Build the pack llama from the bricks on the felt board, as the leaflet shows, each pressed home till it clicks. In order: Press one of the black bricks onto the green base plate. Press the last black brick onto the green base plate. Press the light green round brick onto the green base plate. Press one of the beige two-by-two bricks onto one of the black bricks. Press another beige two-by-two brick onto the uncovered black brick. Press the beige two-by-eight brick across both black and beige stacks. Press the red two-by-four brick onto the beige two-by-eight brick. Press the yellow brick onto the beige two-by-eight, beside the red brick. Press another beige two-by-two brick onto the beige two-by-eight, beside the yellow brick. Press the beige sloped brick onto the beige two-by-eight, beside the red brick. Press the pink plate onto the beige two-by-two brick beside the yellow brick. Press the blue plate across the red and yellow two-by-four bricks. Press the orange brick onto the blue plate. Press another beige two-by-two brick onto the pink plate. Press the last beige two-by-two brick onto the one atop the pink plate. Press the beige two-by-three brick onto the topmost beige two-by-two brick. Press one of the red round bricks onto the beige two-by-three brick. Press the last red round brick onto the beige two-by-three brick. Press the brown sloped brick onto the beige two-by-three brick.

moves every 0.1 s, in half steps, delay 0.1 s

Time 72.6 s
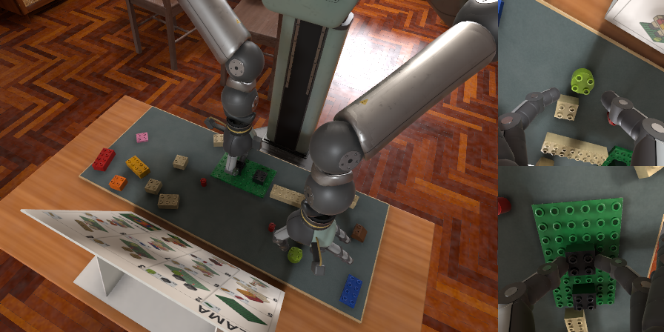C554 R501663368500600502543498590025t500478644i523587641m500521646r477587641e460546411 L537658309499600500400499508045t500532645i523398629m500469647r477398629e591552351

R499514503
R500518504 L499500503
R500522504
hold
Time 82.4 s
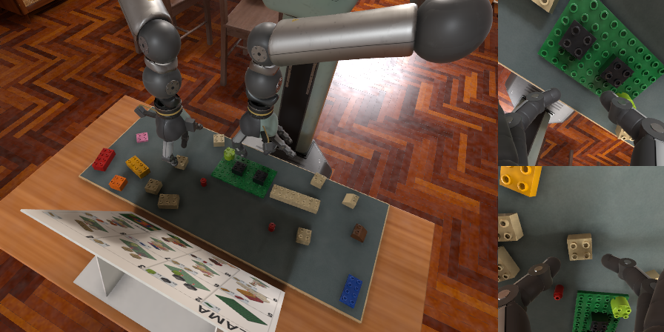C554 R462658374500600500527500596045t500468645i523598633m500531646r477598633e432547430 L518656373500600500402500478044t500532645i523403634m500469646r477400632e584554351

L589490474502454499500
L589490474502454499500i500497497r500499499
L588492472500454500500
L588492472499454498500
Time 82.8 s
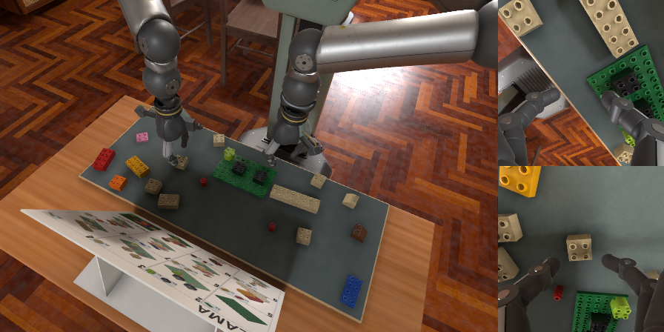C554 R461658374500600500527500596045t500468645i523598633m500531646r477598633e432546430 L535655368500600500413500450046t500532645i523399630m500469646r477398630e600554350

R501498502 L587490474499456498500e587496513
L581490477500458500500e585494518
L574492480500462500500
L556494484500472500500
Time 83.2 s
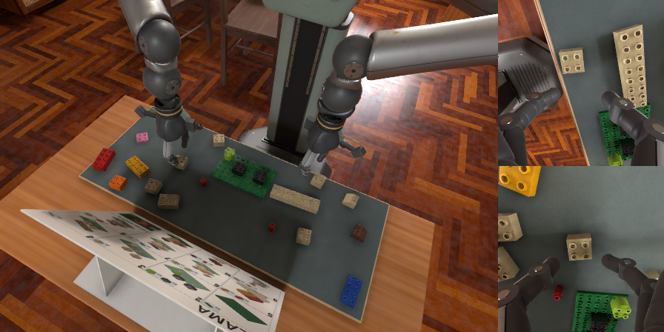C554 R462658374500600500527500596045t500468645i523598633m500531646r477598633e432547430 L555653361500600500438500422046t500532645i523397629m500469646r477398629e624554354

L534496489499484498500
L516498496499492498500
hold
hold
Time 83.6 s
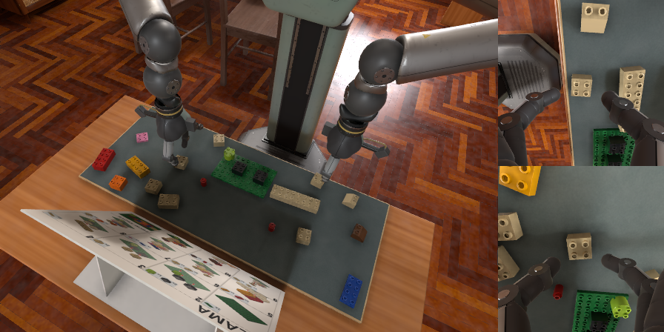C554 R462658374500600500527500596045t500468645i523598633m500531646r477598633e432547430 L562652359500600500447500415046t500532645i523397629m500469646r477398629e629554356

hold
L499498503
hold
L497498503
R499500503 L497498503
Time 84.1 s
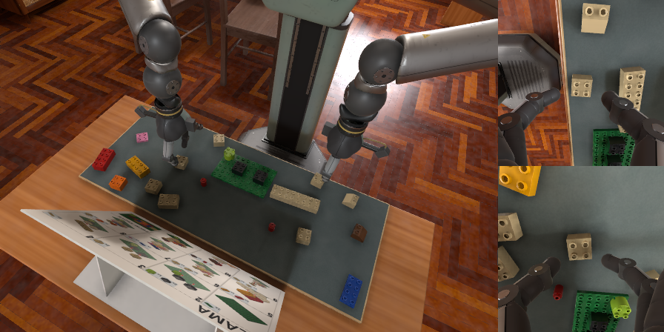C554 R462658374500600500527500596045t500468645i523598633m500531646r477598633e432547430 L562652359500600500447500415046t500532645i523397629m500469646r477398629e629554356

hold
R499498503 L499498503
hold
hold
R499508503
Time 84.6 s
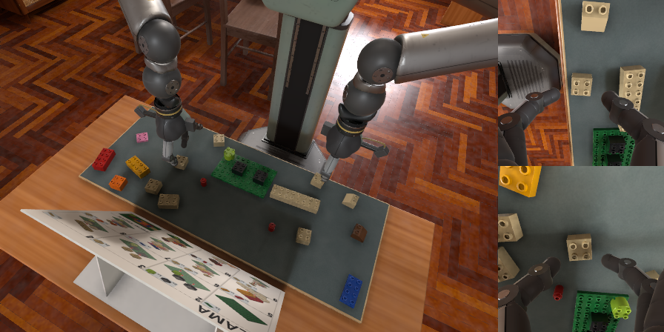C554 R461658374500600500527500596045t500468645i523598633m500531646r477598633e432547430 L561652359500600500447500415046t500532645i523397629m500469646r477398629e629554356

R497520503t500501500m500499500
R497528503t500502500m500497500
R499530503t500508499i500502498m500488498r500502498
R499524503t500502500i500504496m500498500r500504496
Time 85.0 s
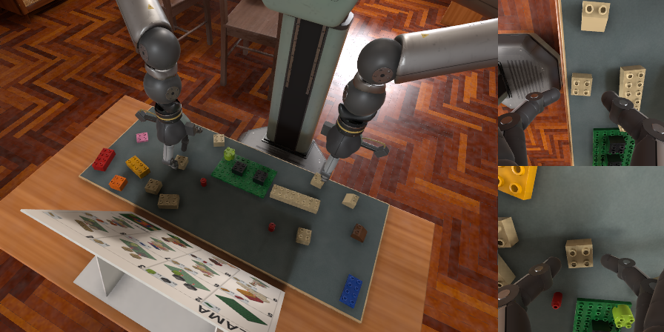C554 R461664374500600500527500596039t500470644i523598633m500527646r477598633e432550429 L561652359500600500447500415046t500532645i523397629m500469646r477398629e629554356

R499516503t500504501m500498501
R501506502t500506500m500497501
Rt500509501m500492501
Rt500503500m500497500
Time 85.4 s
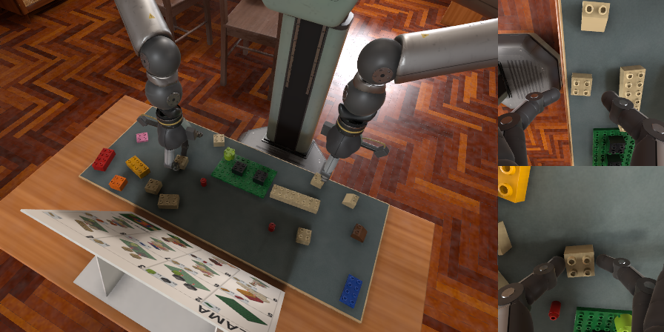C554 R461666374500600500527500596031t500475645i523598633m500523646r477598633e432552429 L561652359500600500447500415046t500532645i523397629m500469646r477398629e629554356

R501496502t500509497i500503498m500485495r500503498
R501486502t500517493i500499500m500473488r500499500
R506472500t500522490i500496503m500467483r500496503
R533458496500502500500i500494505m500468484r500494505
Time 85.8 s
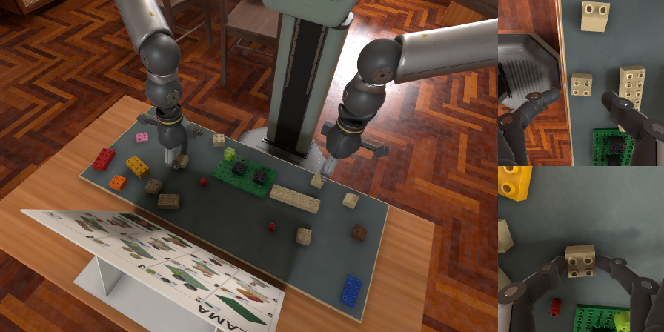C554 R461664374500600500527500596025t500477645i523597634m500521646r477597634e432551429 L561652359500600500447500415046t500532645i523397629m500469646r477398629e629554356

R560452489500506500500t500522491i500493505m500466484r500493505e533474474
R588464483500508500500i500493505r500493505
R601478479500510500500i500494504r500494504
R606490480500510500500i500494504m500466483r500494504
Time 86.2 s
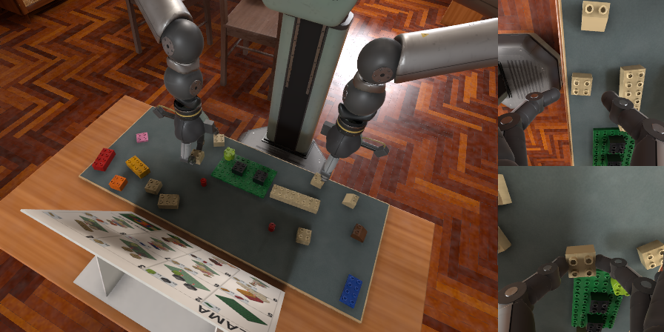C554 R479656370500600500532500595025t500478644i523589640m500521646r477589640e440547422 L561652359500600500447500415046t500532645i523397629m500469646r477398629e629554356

R607490477500510500500
R606492480500510500500
R606492480500510500500
R600494480500510500500e578506463
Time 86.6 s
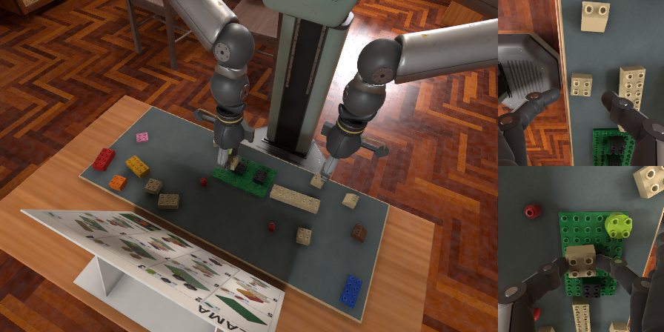C554 R501654365500600500539500592025t500478644i523585643m500521646r477585643e456549413 L561652359500600500447500415046t500532645i523397629m500469646r477398629e628554356

R592496483499508498500
R564504488499506498500
R535510495
R513508499
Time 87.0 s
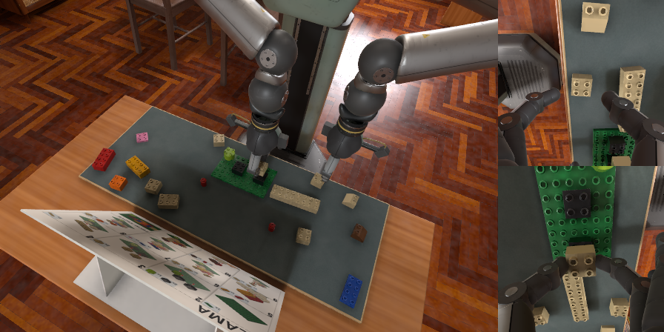C554 R516655362500600500543500590025t500478644i523585643m500521646r477585643e468551408 L561652359500600500447500415046t500532645i523397629m500469646r477398629e628554356

hold
hold
hold
R496504501500502500500
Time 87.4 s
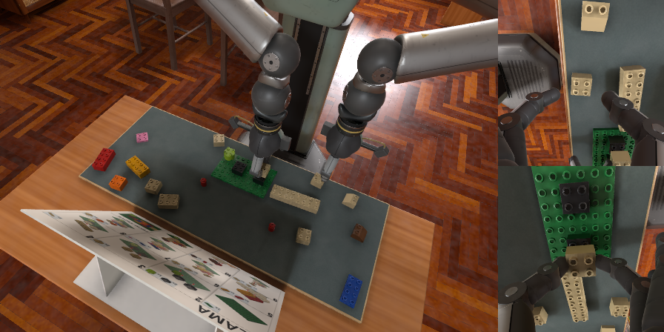C554 R517656361500600500543500590025t500478644i523585643m500521646r477585643e468551408 L561652359500600500447500415046t500532645i523397629m500469646r477398629e628554356

R494510500
R496514500
R498512501
R499510503
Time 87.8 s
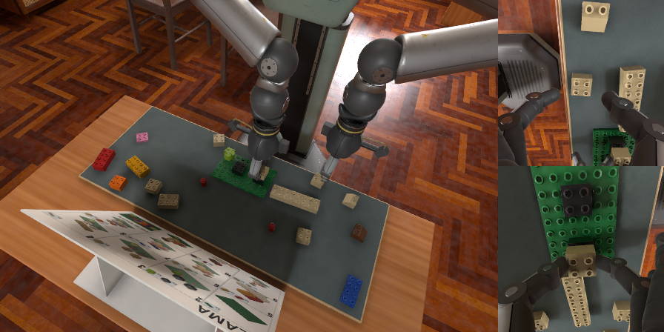C554 R516658361500600500544500590025t500478644i523585643m500521646r477585643e468553407 L561652359500600500447500415046t500532645i523397629m500469646r477398629e628554356

R499508503
R499510503
R499514503
R499518503
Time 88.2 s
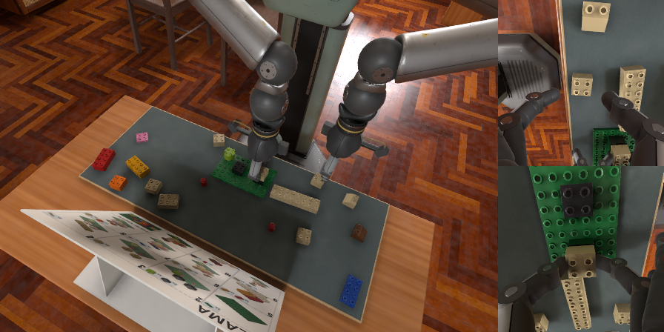C554 R516660361500600500544500590025t500478644i523585643m500521646r477585643e468554407 L561652359500600500447500415046t500532645i523397629m500469646r477398629e628554356

R499516503
hold
R500514504
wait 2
R500508504t500517494i500501499m500474490r500501500 L493510505
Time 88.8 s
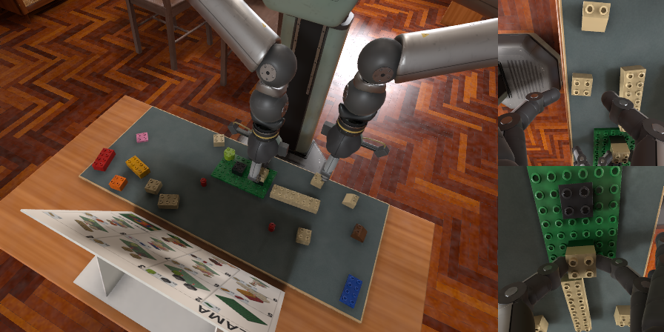C554 R516660361500600500544500590024t500478644i523585643m500521645r477585643e468555407 L561652359500600500447500415046t500532645i523397629m500469646r477398629e628554356

R500504504t500506499i500501500m500490498 L486522508
R500502504t500499500i500501500m500500501r500499500 L482526509
R500500504i500499500m500501500r500500499 L485524510
Rr500501499 L492514507
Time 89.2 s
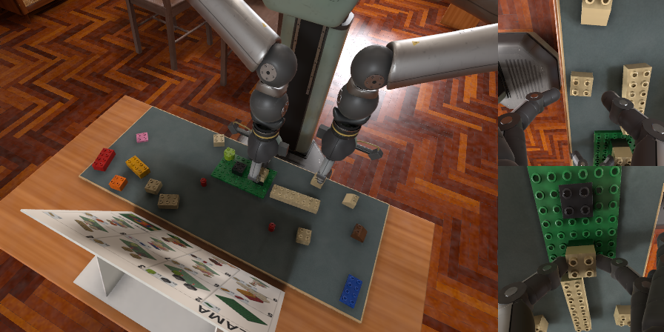C554 R516660361500600500544500590027t500477644i523586642m500522646r477584643e468554407 L559656360500600500447500415046t500532645i523397629m500469646r477398629e625556354

R500496504t500500499i500501499m500500499r500502499
R495484504t500498500m500502500r500502499
R486472503i500505497m500501500
R455470507500498500500t500495500m500504500r500504497
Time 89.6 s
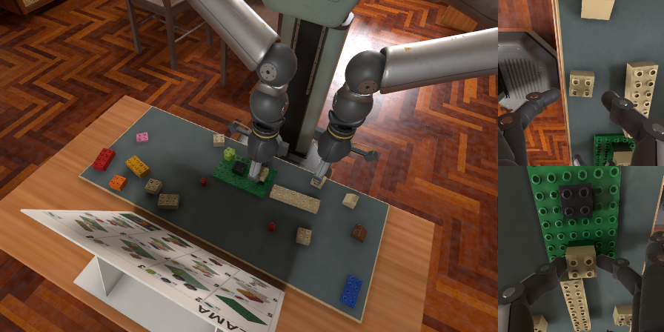C554 R516659361500600500544500590030t500476644i523581645m500524646r477582645e468554407 L558658361500600500447500415046t500532645i523397629m500469646r477398629e624557354

R423474511500496500500t500497500i500510494m500502500r500511493
R401486516500494500500t500494500i500517488m500505500
R391496517500492500500t500497501i500514490m500502501r500516488
R391504517500492500500t500495501m500505501r500511492e437488536
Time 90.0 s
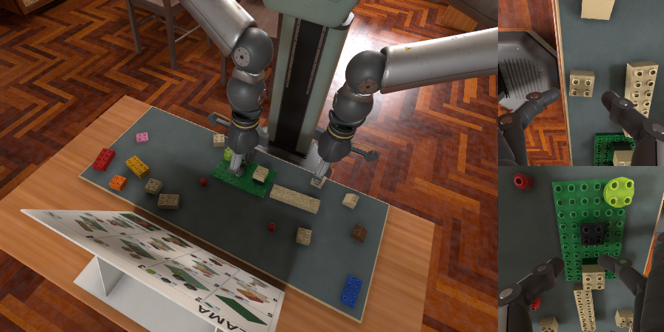C554 R498654363500600500541500591039t500471644i523591639m500528646r477591639e452549414 L558658361500600500447500415046t500532645i523397629m500469646r477398629e624557354

R390504515500492500500t500497500i500505496m500502500r500507495
R390502515500494500500t500495500i500505496m500505500
R390504515500494500500t500499500i500510491m500501500r500504496 L499500503
R388504516500492500500t500496500m500504500
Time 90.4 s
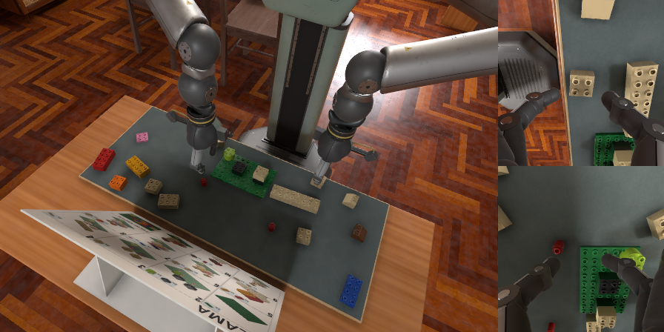C554 R475655366501600500536499593047t500467645i523595636m500532647r477598633e439547423 L558658361500600500447500415046t500532645i523397629m500469646r477398629e624557354

R388502516498492501500t500498500i500508493m500501500
R390502515498494501500t500495500i500505496m500505500r500502498e463494536
R390502515501494502500t500492500i500503498m500507500r500505496e468504532
R392502515501492502500t500490500i500502498m500510500e466520533 L501498502
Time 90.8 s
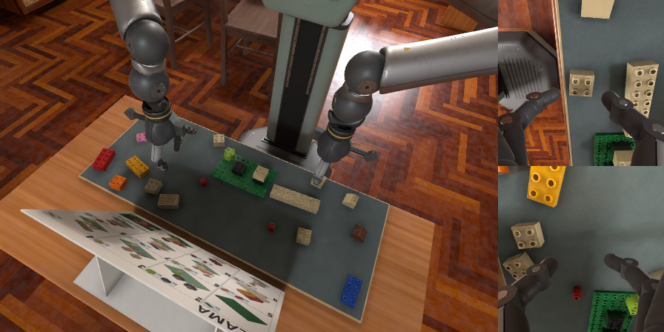C554 R454656369501600500531500595051t500465645i523600631m500534647r477597634e432546430 L558658361500600500447500415046t500532645i523397629m500469646r477398629e624557354

R392504515500492500500t500489500m500511500
R390504515498494501500i500502498e471522531
R390504515498494501500i500503497r500502498
R396504515499494503500e485520517
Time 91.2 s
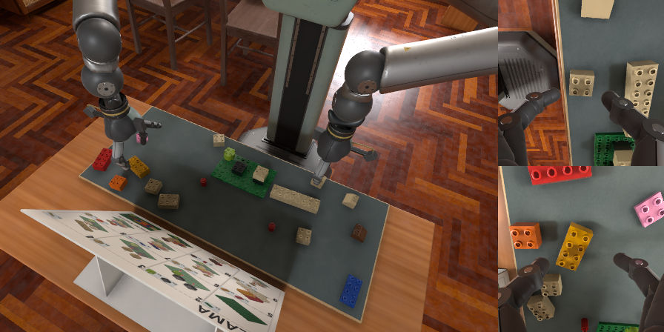C554 R427657372501600500525500597075t500453645i523600631m500546647r477601630e423550439 L558658361500600500447500415046t500532645i523397629m500469646r477398629e624557354

R407502515501494502500e489522511
R432500512500496500500r500502498e495518504
R459500505e499510498
R482500503501498502500r500503497
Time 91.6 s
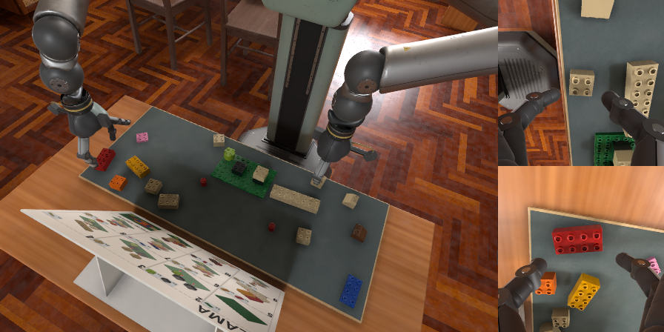C554 R409658374501600500522500598077t500452645i523600631m500547647r477601631e421553442 L558658361500600500447500415046t500532645i523397629m500469646r477398629e624557354

R494498502
hold
hold
hold
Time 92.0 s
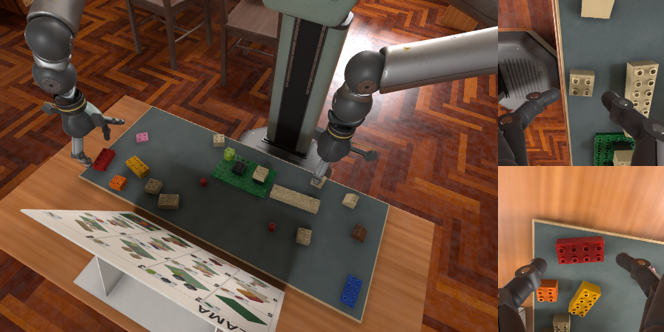C554 R408658375500600500521500598077t500452645i523600631m500547647r477601631e422553441 L558658361500600500447500415046t500532645i523397629m500469646r477398629e624557354

hold
R503498501
R504498500 L503498501
hold
hold
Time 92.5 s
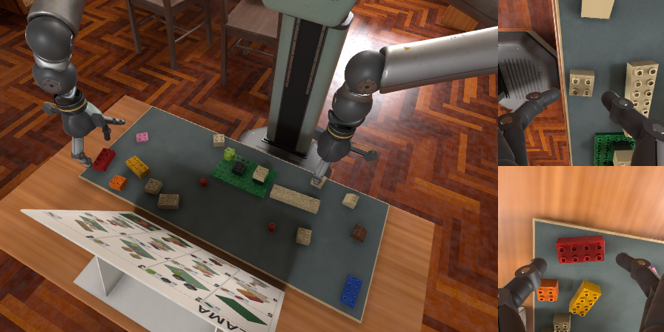C554 R408658374500600500521500598077t500452645i523600631m500547647r477601631e422553441 L558658361500600500447500415046t500532645i523397629m500469646r477398629e624557354

hold
L501510502
L501520502t500498500m500502500
L501528502t500497499i500501501m500504499
L501530502t500492498i500504504m500512497r500504503
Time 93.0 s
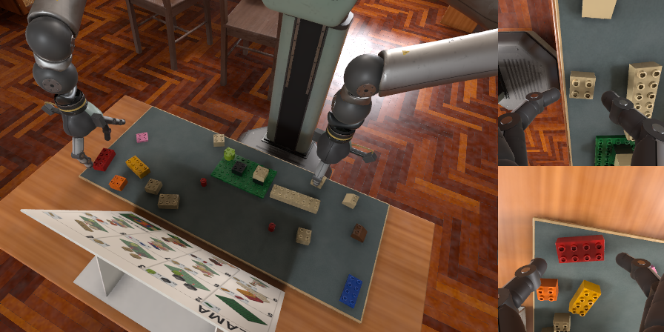C554 R408658374500600500521500598077t500452645i523600631m500547647r477601631e422553441 L558661361500600500447500415044t500532645i523397629m500470646r477398629e624559354

L501524504t500498500i500500501m500502500r500499500
L501514502t500496501i500499499m500502501
L501506502t500494501m500503502
Lt500491501m500508501
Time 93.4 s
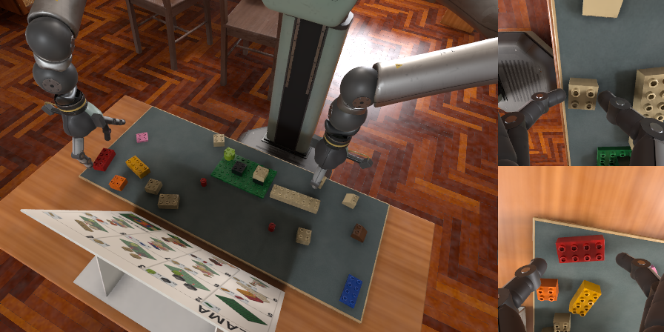C554 R408658374500600500521500598077t500452645i523600631m500547647r477601631e422553441 L558666361500600500447500415035t500527645i523399631m500475646r477397629e623562354

Lt500496499m500506499r500501501
L501496502t500489496i500501500m500518493r500505504
L501486502t500481492i500503503m500530486r500506505
L494470502t500478491i500506505m500533484r500506505
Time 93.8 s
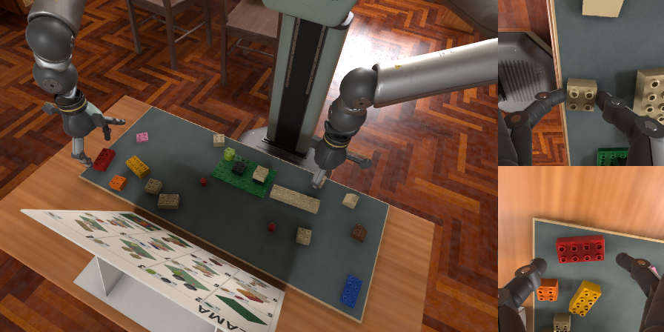C554 R408658374500600500521500598077t500452645i523600631m500547647r477601631e422553441 L558666361500600500447500415027t500524645i523401632m500479647r477398630e623562354

L472454505500498500500t500477491i500506504m500533484r500506505e474474493
L444448509i500506504r500506505e447470486
L417454513500496500500i500505503r500507505e416470484
L401466516500494500500i500507504r500507504e393462486
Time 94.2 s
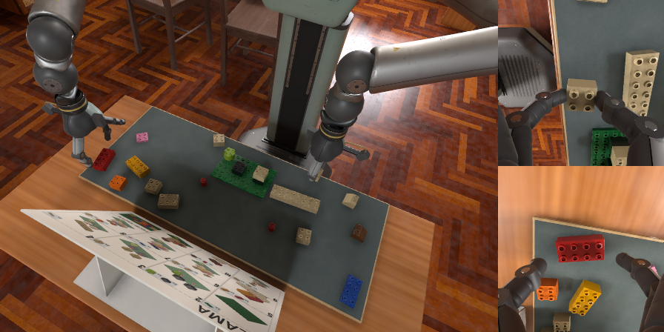C554 R408658374500600500521500598077t500452645i523600631m500547647r477601631e422554441 L550657362500600500448500415025t500522644i523409638m500480646r477406637e613555351

L394474516500494500500e385466492
L396482515500494500500i500507504r500506504e392484500
L394484516501494502500i500506503r500507504e392482508
L394488516501494502500e391474517
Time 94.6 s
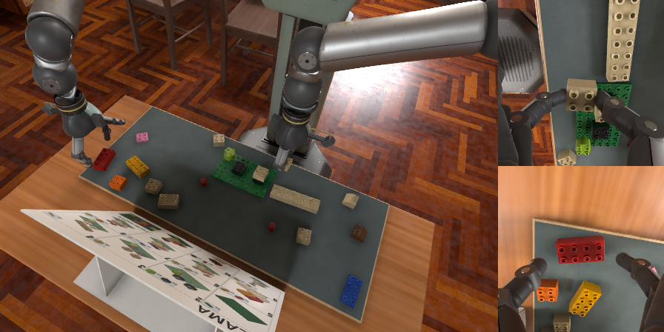C554 R408658375500600500521500598077t500452645i523600631m500547647r477601631e422554441 L527652365500600500452500412025t500522644i523416642m500480646r477414641e589549351

L400494514i500504502r500503501
L410500512500496500500i500504502r500502501
L439508509500496500500i500503501r500503501
L468514506
